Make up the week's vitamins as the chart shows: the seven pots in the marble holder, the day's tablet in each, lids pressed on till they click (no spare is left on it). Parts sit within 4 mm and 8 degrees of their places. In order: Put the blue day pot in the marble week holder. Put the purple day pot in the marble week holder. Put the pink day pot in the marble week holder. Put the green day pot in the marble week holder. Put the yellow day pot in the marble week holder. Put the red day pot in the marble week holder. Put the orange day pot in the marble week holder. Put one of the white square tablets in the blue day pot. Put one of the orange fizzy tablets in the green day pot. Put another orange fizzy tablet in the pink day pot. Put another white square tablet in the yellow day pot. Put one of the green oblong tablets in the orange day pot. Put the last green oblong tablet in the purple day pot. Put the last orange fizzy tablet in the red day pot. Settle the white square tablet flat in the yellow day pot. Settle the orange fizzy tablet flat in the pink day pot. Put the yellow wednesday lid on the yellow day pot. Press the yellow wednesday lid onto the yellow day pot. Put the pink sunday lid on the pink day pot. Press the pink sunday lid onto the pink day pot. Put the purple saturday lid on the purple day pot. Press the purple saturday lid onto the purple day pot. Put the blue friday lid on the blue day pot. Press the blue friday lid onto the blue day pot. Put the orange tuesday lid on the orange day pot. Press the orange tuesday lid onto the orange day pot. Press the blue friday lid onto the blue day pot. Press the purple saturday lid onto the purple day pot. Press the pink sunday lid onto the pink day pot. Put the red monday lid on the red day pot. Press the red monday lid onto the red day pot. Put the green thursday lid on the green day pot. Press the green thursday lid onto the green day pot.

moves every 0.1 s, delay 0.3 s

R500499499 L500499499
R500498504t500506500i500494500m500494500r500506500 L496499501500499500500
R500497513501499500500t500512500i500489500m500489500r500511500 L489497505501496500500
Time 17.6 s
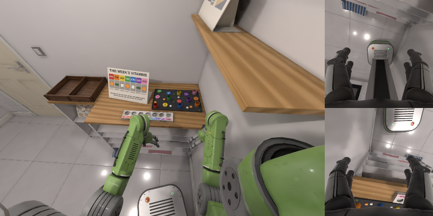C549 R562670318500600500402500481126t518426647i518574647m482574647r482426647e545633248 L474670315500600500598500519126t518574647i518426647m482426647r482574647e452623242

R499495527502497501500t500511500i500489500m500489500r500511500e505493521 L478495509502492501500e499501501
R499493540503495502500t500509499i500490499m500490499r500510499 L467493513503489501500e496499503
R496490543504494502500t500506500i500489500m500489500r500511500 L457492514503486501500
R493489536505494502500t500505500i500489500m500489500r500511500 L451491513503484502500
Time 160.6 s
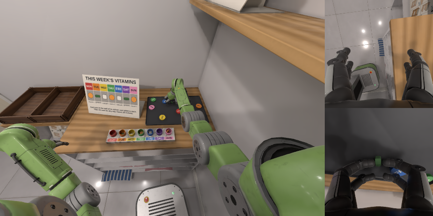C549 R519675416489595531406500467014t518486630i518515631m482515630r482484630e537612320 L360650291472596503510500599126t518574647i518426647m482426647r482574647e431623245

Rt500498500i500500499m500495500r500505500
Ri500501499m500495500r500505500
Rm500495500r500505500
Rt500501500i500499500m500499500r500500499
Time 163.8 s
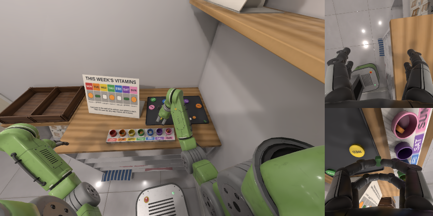C549 R496657354469594509476501403007t518488631i518511631m482505630r482494630e536634283 L360650291472596503510500599126t518574647i518426647m482426647r482574647e431623246

R496517484499492500500
R499511493
R500505498
R501503499
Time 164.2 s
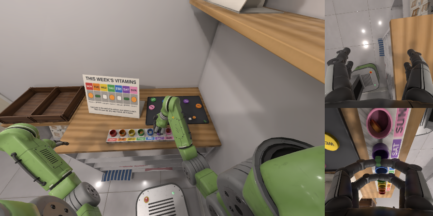C549 R491661338468595500502500400007t518488631i518511631m482505630r482494630e537636274 L360650291472596503510500599126t518574647i518426647m482426647r482574647e431623246

R501501499
hold
hold
hold
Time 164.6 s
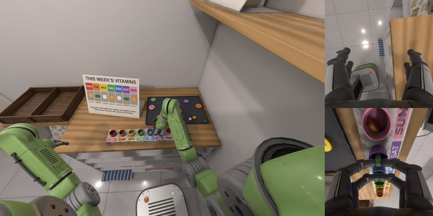C549 R490664337468595499503500400007t518488631i518511631m482505630r482494630e537637273 L360650291472596503510500599126t518574647i518426647m482426647r482574647e431623246

Rt500503498i500495498m500496498r500504498
Rt500501500i500499500m500499500r500501500
Rt500499500i500501500m500501500r500499500
R501498499t500498500i500502500m500502500r500498500
R498494499t500498499i500502499m500502499r500498499
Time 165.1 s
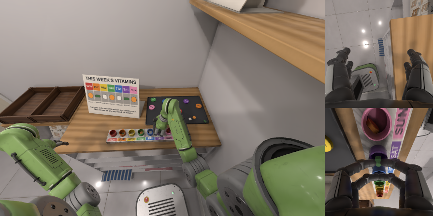C549 R490664337468595499503500400008t518487631i518511631m482505630r482494630e537637273 L360650291472596503510500599126t518574647i518426647m482426647r482574647e431623246

R494489499t500497499i500503499m500503499r500497499
R492485499t500494500i500506500m500510500r500491500
R491485499t500497500i500504500r500491501
R494490499
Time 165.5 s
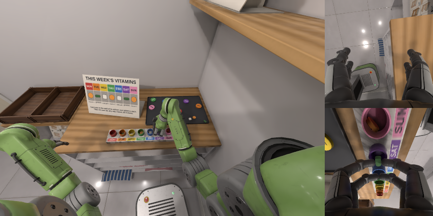C549 R489662337468595499503500400012t518485631i518513631m482508630r482491630e537637273 L360650291472596503510500599126t518574647i518426647m482426647r482574647e431623246

R498495499
hold
hold
Rm500501500
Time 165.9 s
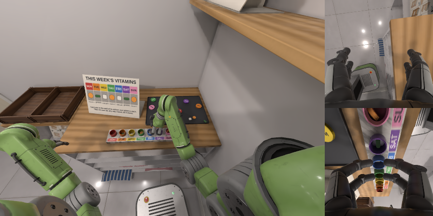C549 R486658337468595499503500400020t518481630i518518631m482516630r482483630e535634275 L360650291472596503510500599126t518574647i518426647m482426647r482574647e431623246

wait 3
R508499508500502500500t500495500i500506500m500506500r500494500
R517499516500505500500t500493500i500507500m500507500r500493500
R525500524500508500500
R531500529500509500500
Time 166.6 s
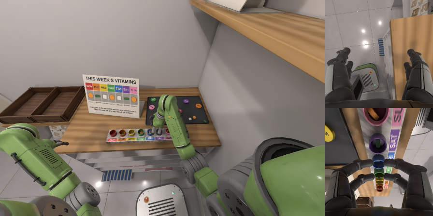C549 R486657337468595499503500400020t518482630i518518631m482518630r482482630e535634275 L360650291472596503510500599126t518574647i518426647m482426647r482574647e431623246

R537499532500510499500
R540500531500511499500i500501500
R543500529501512499500
R545499526501512498500
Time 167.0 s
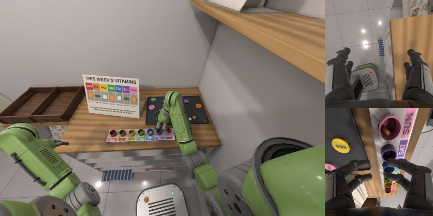C549 R495657346468595502493500400033t518475630i518524631m482525630r482476630e537633280 L360650291472596503510500599126t518574647i518426647m482426647r482574647e431623246

R547499522500511498500
R548500519500511499500
R550500516500511499500
R551499513501512498500
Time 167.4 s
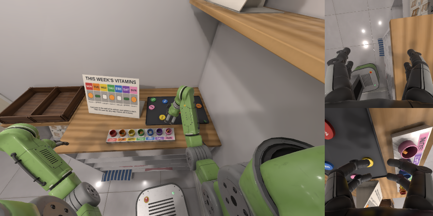C549 R513658359470595507477500403034t518475630i518525631m482525630r482475630e541631286 L360650291472596503510500599126t518574647i518426647m482426647r482574647e431623246

R551500509500512498500
R550502508500511499500
R546510509500511499500
R540518511500511498500
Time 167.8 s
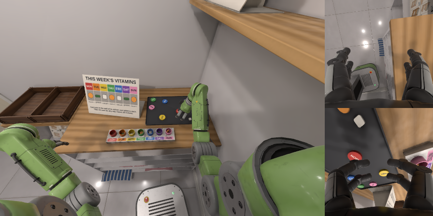C549 R534658366472595511462499408034t518475630i518525631m482525630r482475630e548630289 L360650291472596503510500599126t518574647i518426647m482426647r482574647e431623245

R531519511500509499500
R522516510500507499500
R512510505
R504503501
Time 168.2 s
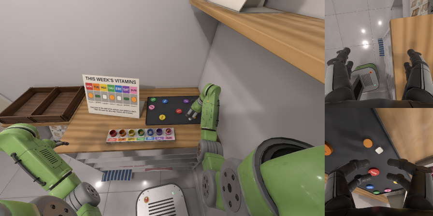C549 R553662371476596515447499415034t518475630i518525631m482525630r482475630e554631292 L360649291472596503510500599126t518574647i518426647m482426647r482574647e431623246

R501500499
R500499499
hold
hold
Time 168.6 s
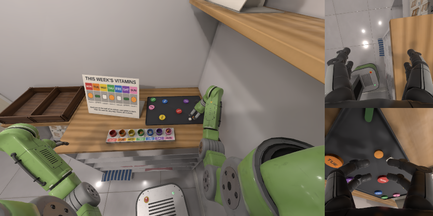C549 R559667373477596515442499419034t518475630i518525631m482525630r482475630e556631293 L360649291472596503510500599126t518574647i518426647m482426647r482574647e431623245

R499502499500498500500
R498505499500495500500
R498508499500492500500
R498509499501491500500
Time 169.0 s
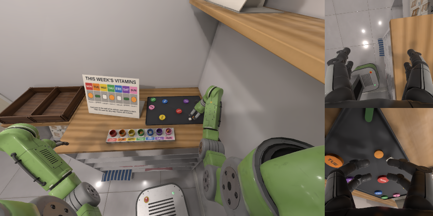C549 R559667374477596516442500418034t518475630i518525631m482525630r482475630e556632293 L360649291472596503510500599126t518574647i518426647m482426647r482574647e431623245

R498513500501494500500
R498515500500497500500
R498511500
R499506499
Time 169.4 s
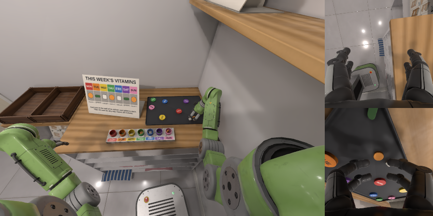C549 R558671374476596514452500413034t518475630i518525631m482525630r482475630e556632293 L360649291472596503510500599126t518574647i518426647m482426647r482574647e431623245

hold
hold
hold
R501500499
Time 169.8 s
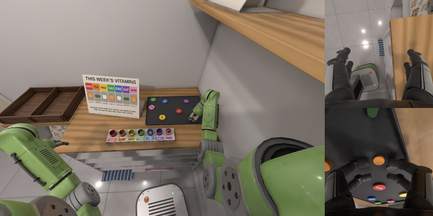C549 R558675374476596513453500412034t518475630i518525631m482525630r482475630e556633293 L360649291472596503510500599126t518574647i518426647m482426647r482574647e431623245

hold
R501499499
R501499499
hold
hold
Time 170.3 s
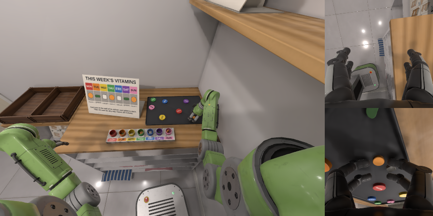C549 R558675374475596513453500412034t518475630i518525631m482525630r482475630e556633293 L360649291472596503510500599126t518574647i518426647m482426647r482574647e431623245

hold
Rt500506500i500494500m500495500r500505500
Rt500511500i500489500m500490500r500510500
Rt500502499i500497498m500497499r500503499
Rt500498500i500499500m500499500r500501500
Rt500496500i500499500m500496500r500504500
Rt500499500i500496500m500497500r500503500
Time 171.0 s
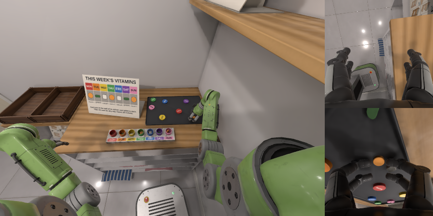C549 R558675374476596513453500412024t518480630i518520631m482521630r482479630e556633293 L360649291472596503510500599126t518574647i518426647m482426647r482574647e431623245

Rt500503499i500493498m500493498r500507498
Rt500506500i500496500m500498500r500502500
Rr500501501
Rt500501500i500498500r500500501
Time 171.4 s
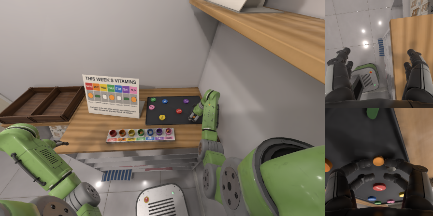C549 R558675374476596513453500412024t518478630i518518630m482517630r482483630e556633293 L360649291472596503510500599126t518574647i518426647m482426647r482574647e431623245

Rt500502498i500494497m500496498r500504498
hold
R500498499t500504498i500493497m500495498r500505498
R501494499
